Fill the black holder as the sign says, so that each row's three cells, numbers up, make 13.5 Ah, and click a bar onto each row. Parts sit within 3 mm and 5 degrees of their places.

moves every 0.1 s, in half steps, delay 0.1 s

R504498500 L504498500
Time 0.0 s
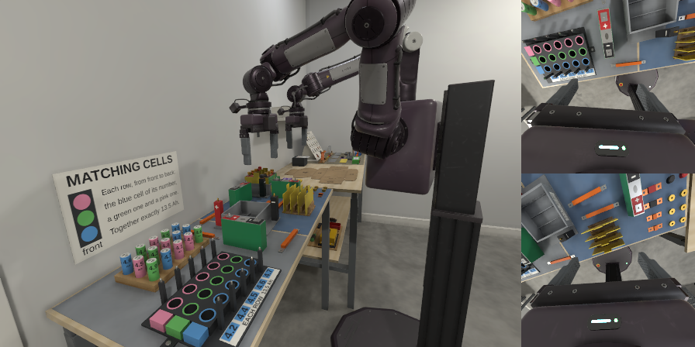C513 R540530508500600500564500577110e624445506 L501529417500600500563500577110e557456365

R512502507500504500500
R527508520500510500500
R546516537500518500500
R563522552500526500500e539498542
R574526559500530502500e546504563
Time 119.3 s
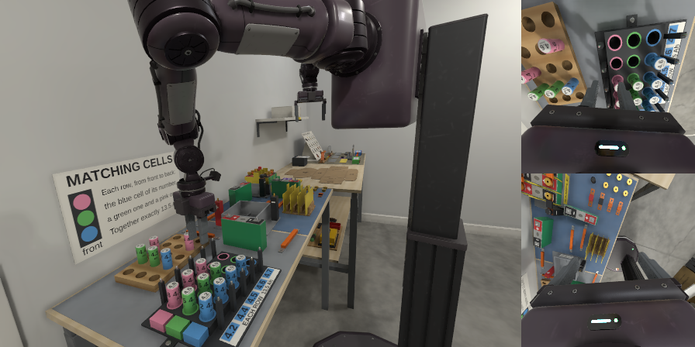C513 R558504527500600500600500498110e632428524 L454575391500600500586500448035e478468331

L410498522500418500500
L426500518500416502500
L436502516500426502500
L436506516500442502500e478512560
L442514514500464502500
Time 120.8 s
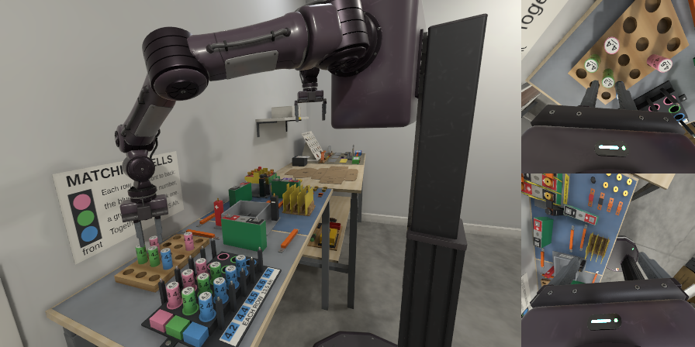C513 R558504527500600500600500498110e632428524 L420581400500600500592500539035e468476356

L504536500
L502530500
L502524500
L502514500
hold
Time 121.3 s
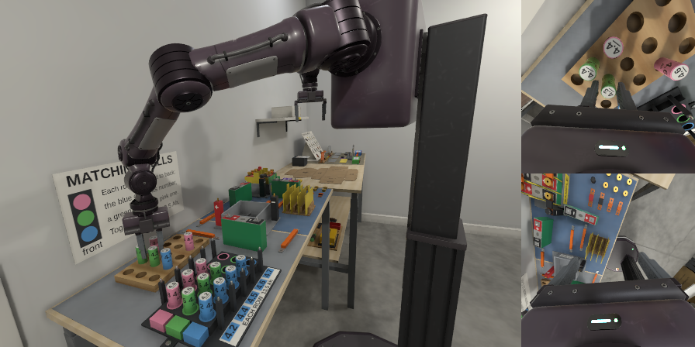C513 R558504527500600500600500498110e632428524 L420590400500600500592500538035e469481360

hold
L504496498500500500465
hold
L502498500
hold
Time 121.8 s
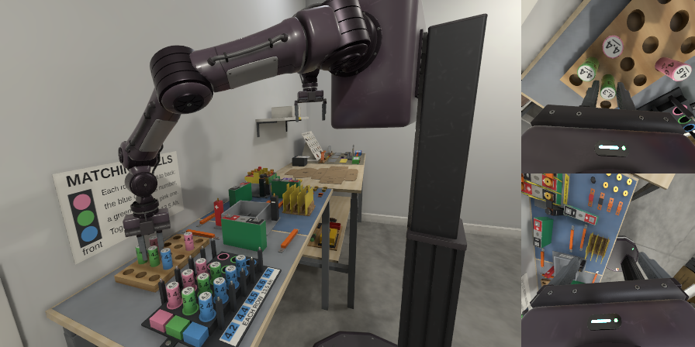C513 R558504527500600500600500498110e632428524 L420591400500600500592500539026e469481360

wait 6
L504498498
hold
hold
L502486498
L502470498500502500500
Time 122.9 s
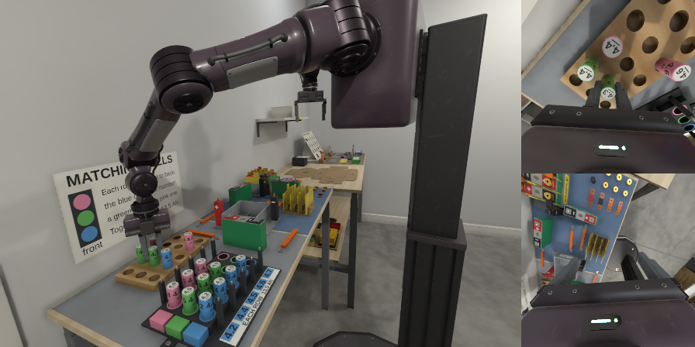C513 R558504527500600500600500498110e632428524 L420591400500600500592500538025e469481360

L502454498500514500500
L504444500500530500500
L508426498500548500500
L516414498500560500500e500450472
L538430492500564500500e506452462
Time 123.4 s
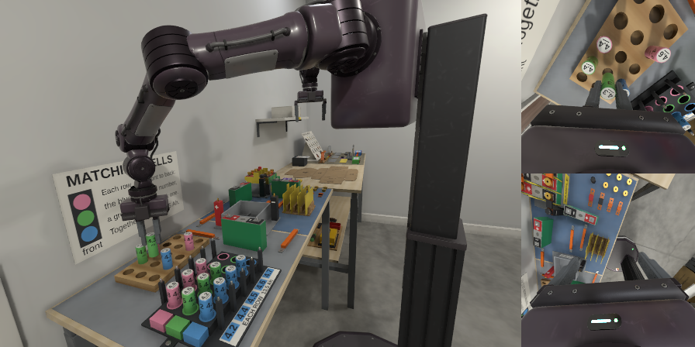C513 R558504527500600500600500498110e632428524 L421580400500600500597500523025e469474354

L560458486500564500500
L574478482500566500500
L580490480500566498500
L588496480500566498500
L594498479500566500500
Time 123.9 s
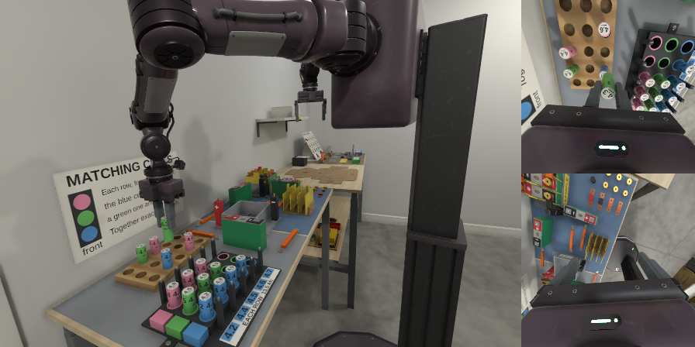C513 R558504527500600500600500498110e632428524 L437567396500600500590500456025e473465340

L594498479500566500500
L588498482500566498500
L576500484500566498500
L566504486500564500500
L566508484500550500500
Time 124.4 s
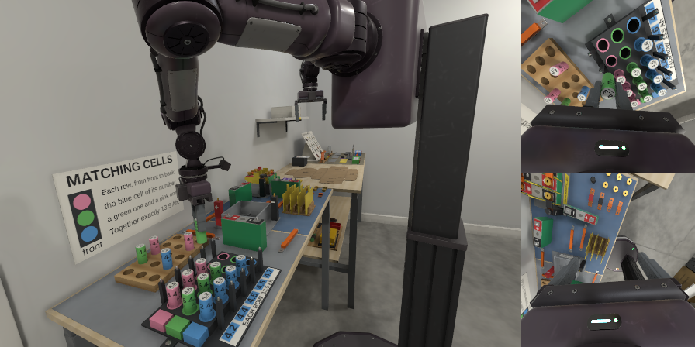C513 R558504527500600500600500498110e632428524 L460567391500600500546500411025e480465327

L568516484500534500500
L550532488500518500500
L528546494e488504512
L512548498
L502540500
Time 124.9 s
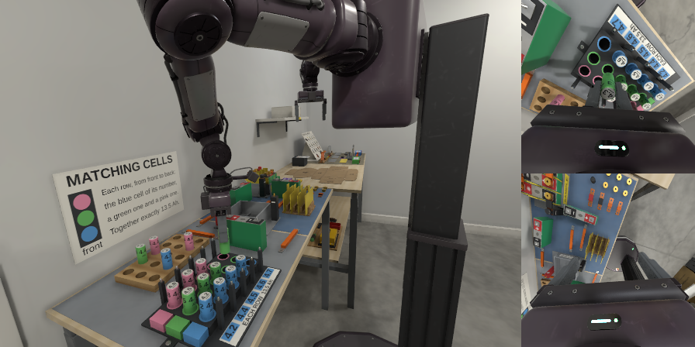C513 R559504527500600500600500498110e632428524 L474573387500600500519500402025e482467325

L502522500
L500504498
hold
hold
L502512500
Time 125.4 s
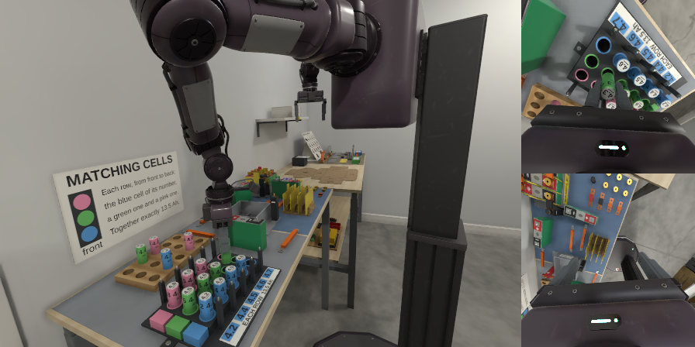C513 R558504527500600500600500498110e632428524 L474580387500600500519500402025e481468327

L500528500
L500534500
L502534500
L502530500
L502526498
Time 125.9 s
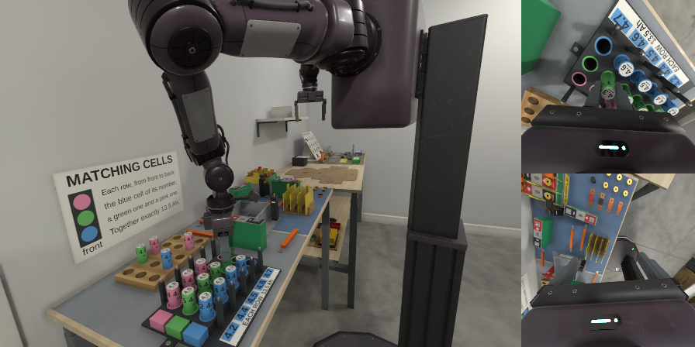C513 R558504528500600500600500498110e632428524 L474586388500600500519500402025e479470330

L502514498
hold
hold
L502500500500500500510
hold
hold
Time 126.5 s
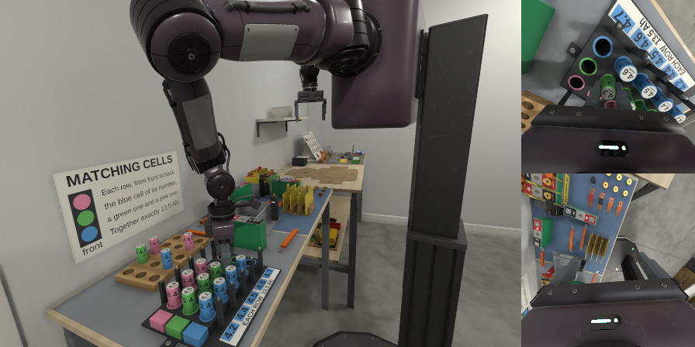C513 R558504527500600500600500498110e632428524 L474591387500600500519500402025e478471331

hold
hold
L502498498
L502486498
L502464498
L494442506500498500500
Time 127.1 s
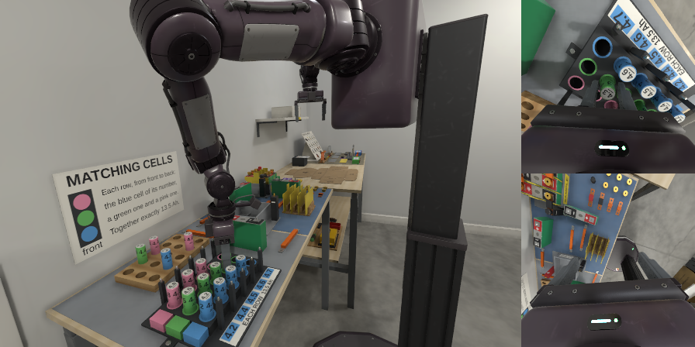C513 R558504528500600500600500498110e632428524 L474590387500600500519500402035e478471331

L480430520500494500500
L468438530500472500500
L462464536500436500500e478490534
L454486544500412500500
L444494550500404500500
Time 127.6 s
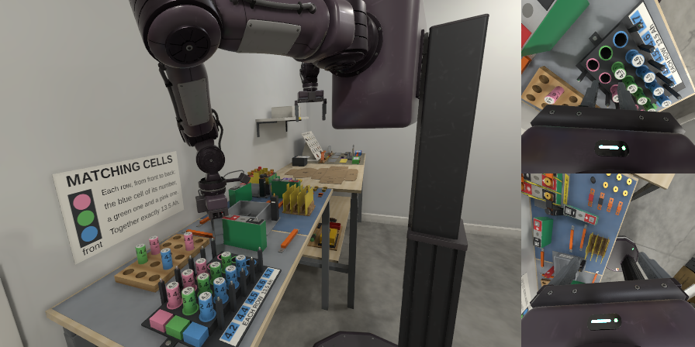C513 R558504527500600500600500498110e632428524 L469576392500600500535500406035e478467331

L442498554500404500500
L440498556500404500500
L444500552500404500500
L452500544500404500500e480512558
L456502540500412502500
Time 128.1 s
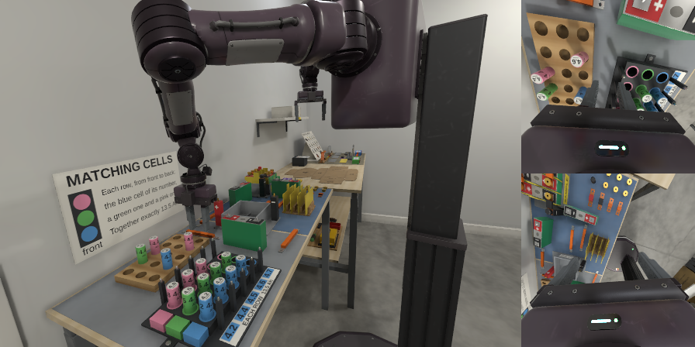C513 R558504528500600500600500498110e632428524 L452575408500600500598500478035e470470346

L456504542500426502500
L462514534500448500500
L472524526
L484524514
L496512504500500502500
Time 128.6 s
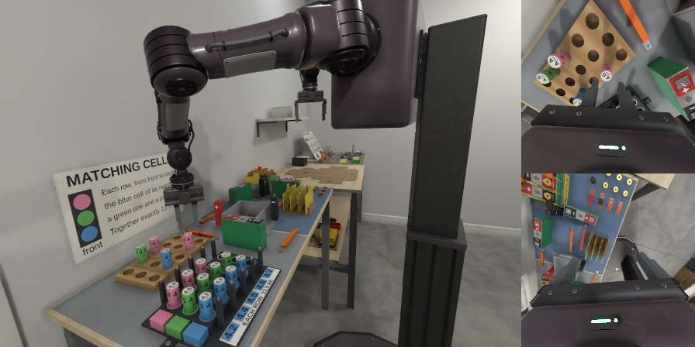C513 R558504528500600500600500498110e632428524 L441579419501600499594500535035e468475359

L500500498
hold
hold
hold
hold
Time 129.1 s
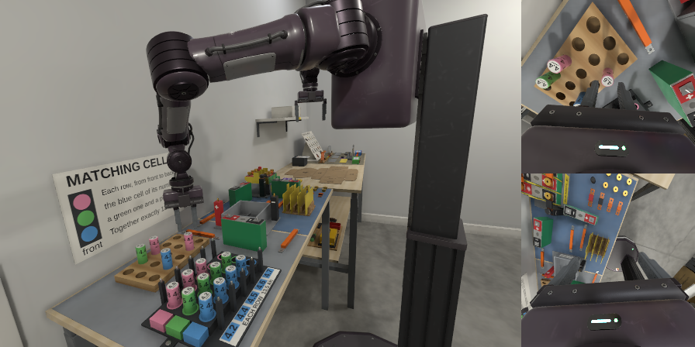C513 R558504527500600500600500498110e632428524 L440580419500600499594500535035e468475360

hold
L500498498
hold
hold
hold
L502512500
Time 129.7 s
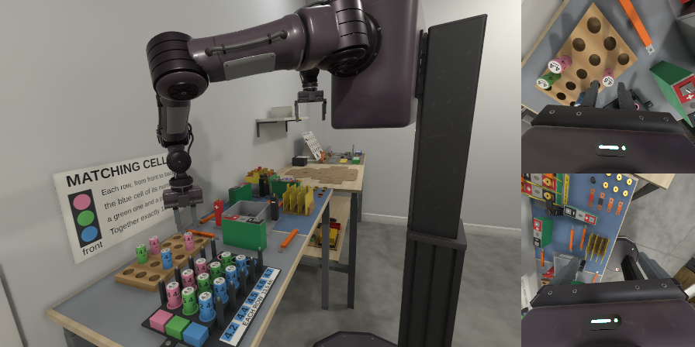C513 R558504528500600500600500498110e632428524 L440580419500600499594500535035e467475360

L502526500
L502534500
L500536500
L502532498
L502526498
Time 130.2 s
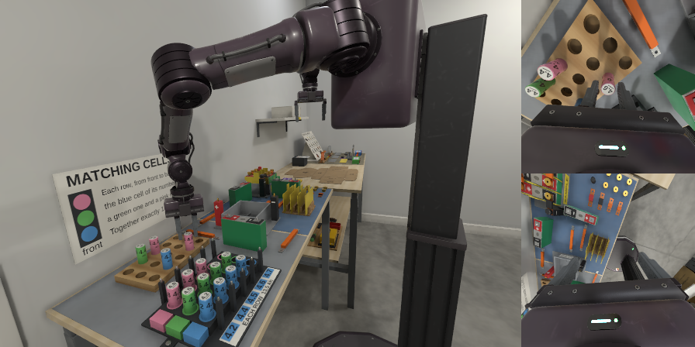C513 R558504528500600500600500498110e632428524 L439588419500600499594500535035e468479363

L502514498
hold
L502498498
L502498498502500500465
hold
L502498498500500500500
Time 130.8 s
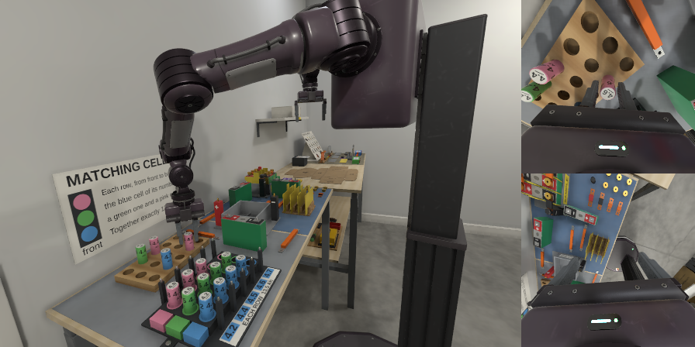C513 R558504528500600500600500498110e632428524 L440591419500600500594500535035e468481364

hold
hold
hold
hold
hold
L502486500
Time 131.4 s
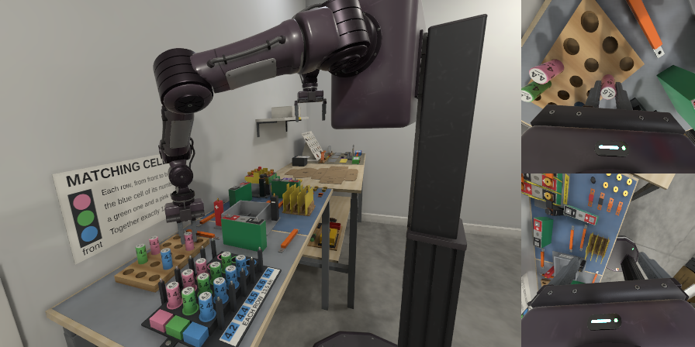C513 R558504528500600500600500498110e632428524 L440591419500600500594500535025e468481364

L502470500500504500500
L500454500500520500500e494470498
L502442498500540500500
L504424494500562500500
L510416490500578500500
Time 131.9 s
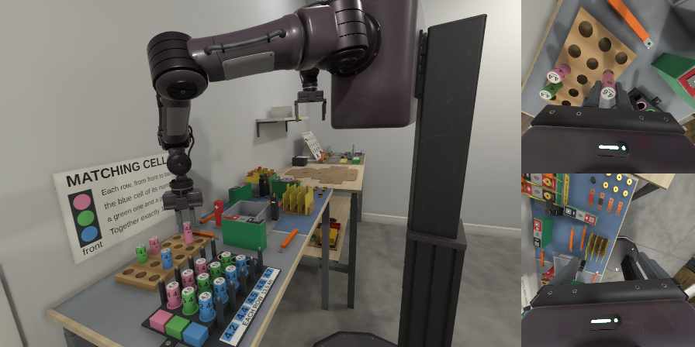C513 R558504528500600500600500498110e632428524 L440580419500600500599500514025e467475362

L524432474500584500500
L540458454500586498500
L552480440500588498500e514476444
L560490434500588500500
L560498434500588500500
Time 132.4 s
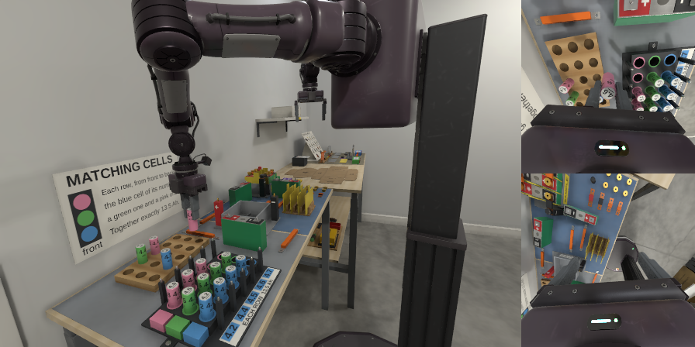C513 R558504528500600500600500498110e632428524 L449567409500600500578500437025e470465348

L558502436500586500500
L552506444500574500500
L544514452500560500500
L530532466500536500500
L518548480
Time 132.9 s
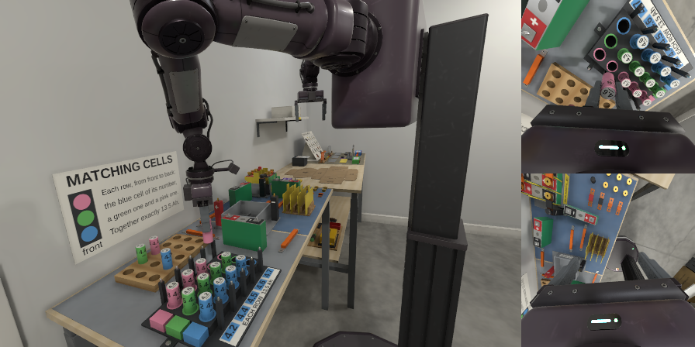C513 R558504527500600500600500498110e632428524 L462569394500600500524500403025e478464331

L508550490e490510518
L504542498
L502522500
hold
hold
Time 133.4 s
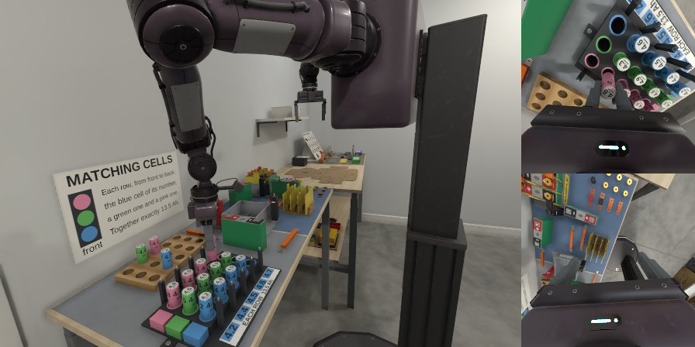C513 R558504528501600500600499498110e632428524 L464580392500600500519500402025e477467333

hold
L500498500
L500506500
L500520502
L502530502
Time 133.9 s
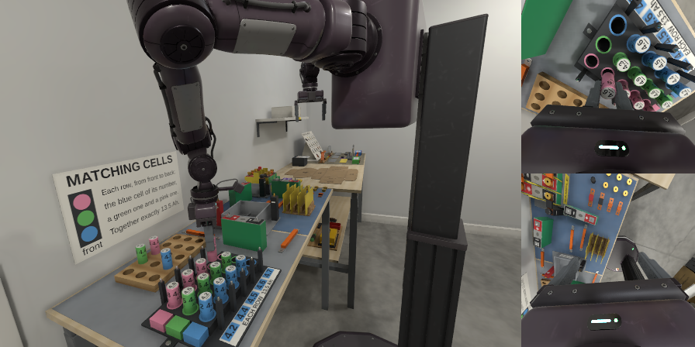C513 R558504527500600500600500498110e632428524 L464581392500600500519500402025e477467333

L502532500
L502532498500500500500
L504530498e496522512
L502522498
hold
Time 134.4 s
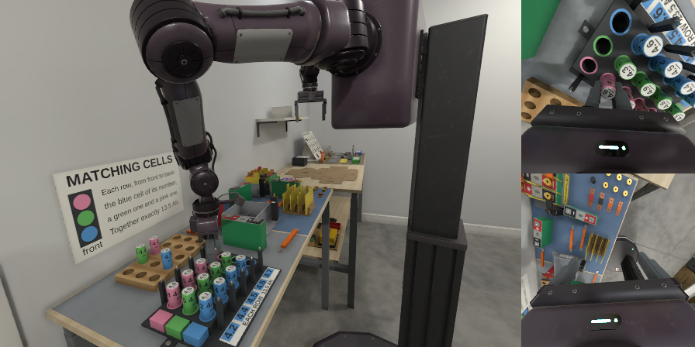C513 R558504527500600500600500498110e632428524 L464590392500600500519500402025e475471337

hold
hold
L502498500
hold
hold
L502498500
hold
hold
L502498500500500500510
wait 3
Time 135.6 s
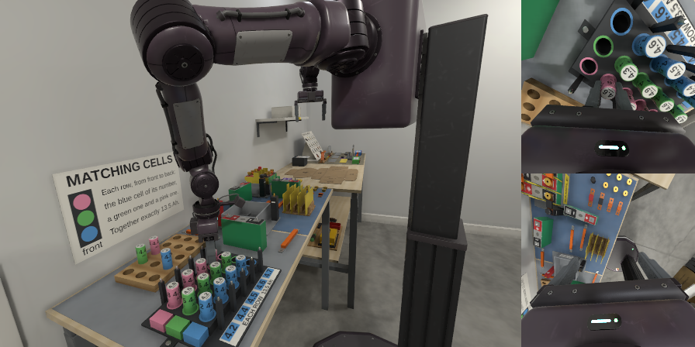C513 R558504527500600500600500498110e632428524 L464591392500600500519500402025e475472337

hold
hold
L502496498
L502480498
L500458500
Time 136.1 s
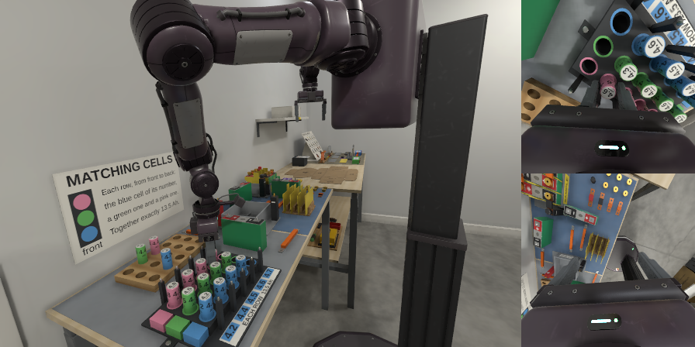C513 R558504527500600500600500498110e632428524 L464590392500600500519500402035e475472337

L490436502
L480426502500494500500
L472446502500464500500
L468476502498430500500
L462492502498414500500
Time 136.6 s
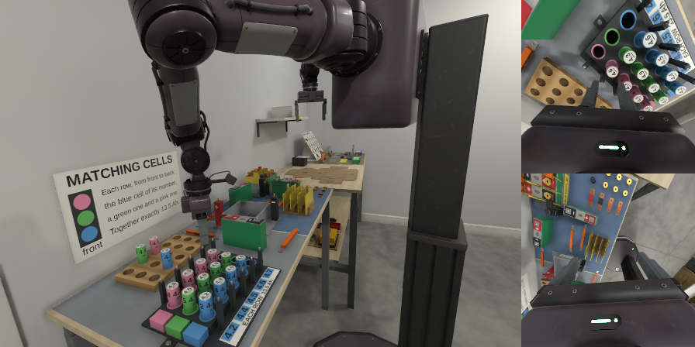C513 R559504527500600500600500498110e632428524 L459576393500600500537500407035e477467332

L458496504500412500500e488500520
L456498506500414500500e486498524
L452498506500414500500
L452498504500414500500
L456498504500412502500
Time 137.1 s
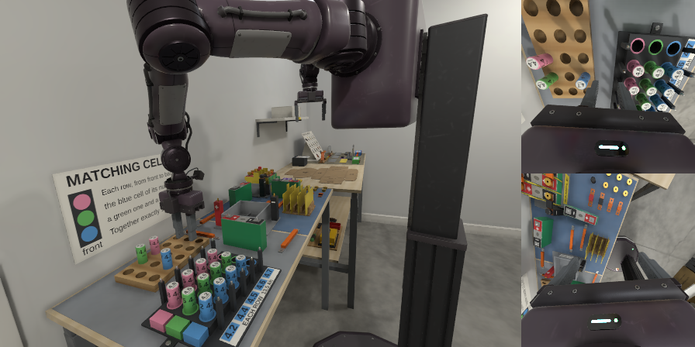C513 R558504527500600500600500498110e632428524 L446575394501600500594499465035e475468336

L462500504500412502500
L466502502500414500500
L464504504500424500500
L464508504500440502500e488508528
L472518502500466502500e486508532
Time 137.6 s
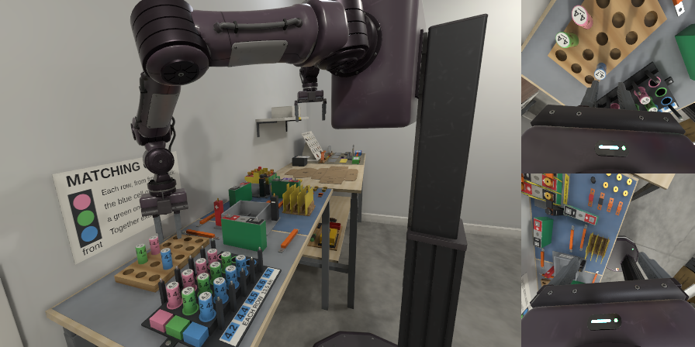C513 R558504527500600500600500498110e632428524 L436576396500600500593500536035e473471341

L480524502
L492518500500498500500
L498506498500500500500
hold
hold
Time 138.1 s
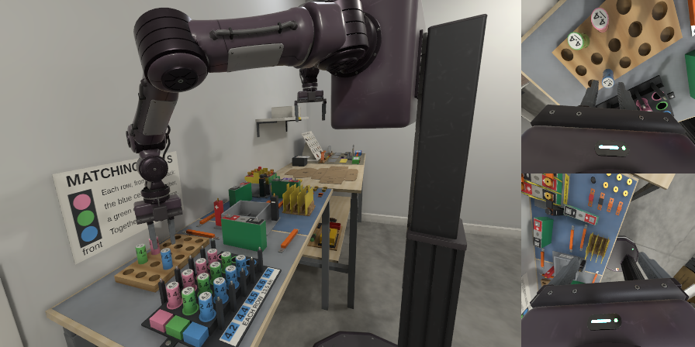C513 R558504527500600500600500498110e632428524 L431580396500600500587500550035e471473346

L504510500
L504524498
L504532498
L502534498
L502532500
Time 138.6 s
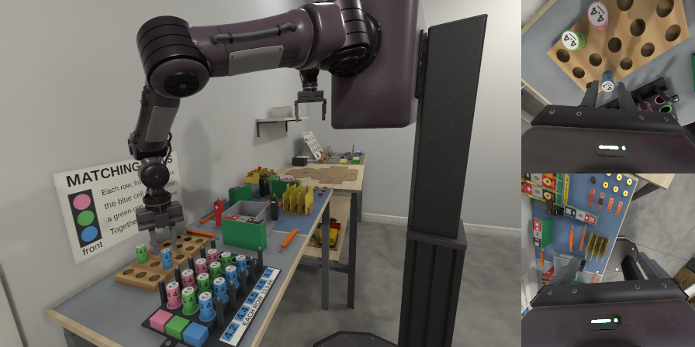C513 R558504527500600500600500498110e632428524 L431586396500600500587500549035e471475347

L502526500
L504514498
hold
hold
L502498500500500500465
hold
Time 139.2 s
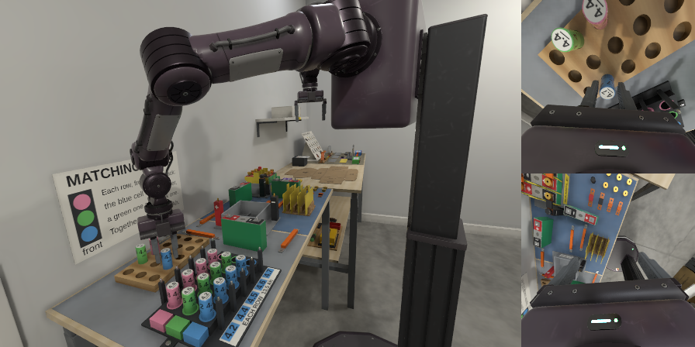C513 R558504527500600500600500498110e632428524 L432591396500600500587500549035e471478349

hold
hold
hold
hold
L502484500
L502470500500502500500
